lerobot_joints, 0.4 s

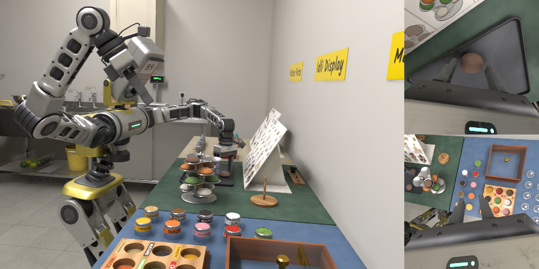R joints 155 75 -102 78 -68 110 -17, 369 -455 392, 50 29 -82, 50 -86 0, 32. L joints 103 44 -108 99 -82 80 20, 461 198 37, 0 0 -100, -55 -84 0, 66. Torso joints 333. Base. Camera 688 -1154 441, -24 96 -17, 97 25 4
{"right_j1.pos": 154.8, "right_j2.pos": 75.3, "right_j3.pos": -101.8, "right_j4.pos": 77.6, "right_j5.pos": -68.2, "right_j6.pos": 110.4, "right_j7.pos": -16.7, "right_grip.pos": 29, "left_j1.pos": 102.9, "left_j2.pos": 43.6, "left_j3.pos": -107.6, "left_j4.pos": 98.9, "left_j5.pos": -81.9, "left_j6.pos": 80.0, "left_j7.pos": 19.9, "left_grip.pos": 60, "t1.pos": 333.3, "forward.pos": 0.0, "left.pos": 0.0, "turn_left.pos": 0.0}

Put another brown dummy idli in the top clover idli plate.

{"right_j1.pos": 154.8, "right_j2.pos": 75.3, "right_j3.pos": -101.8, "right_j4.pos": 77.6, "right_j5.pos": -68.2, "right_j6.pos": 110.4, "right_j7.pos": -16.7, "right_grip.pos": 29, "left_j1.pos": 101.8, "left_j2.pos": 43.6, "left_j3.pos": -108.0, "left_j4.pos": 98.9, "left_j5.pos": -82.9, "left_j6.pos": 78.9, "left_j7.pos": 20.0, "left_grip.pos": 60, "t1.pos": 333.3, "forward.pos": 0.0, "left.pos": 0.0, "turn_left.pos": 0.0}
